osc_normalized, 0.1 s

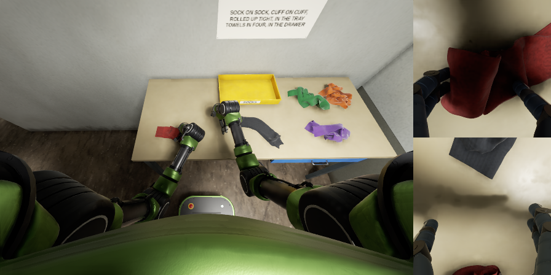R 604 -73 877, 0 0 -100, -86 -51 0, 126, tips 0 -75 145, 12 74 147, -12 74 147. L 512 124 844, 11 10 -99, 74 65 15, 88, tips 0 54 145, 12 -50 147, -12 -53 147. Base. Head 0 63. Camera 96 0 1674, 45 0 -89, 0 -100 0

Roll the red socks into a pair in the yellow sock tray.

[0.000, 0.000, 0.000, 0.000, 0.000, 0.000, -1.00, 0.000, 0.000, 0.000, 0.000, 0.000, 0.000, 0.000, 0.000, 0.000, 0.006, 0.001, -0.003, 0.000, 0.000, 0.000, -0.39, 0.000, 0.000, 0.000, 0.000, 0.000, 0.000, 0.000, 0.000, 0.000, 0.000, 0.000, 0.000, 0.000, 0.000]
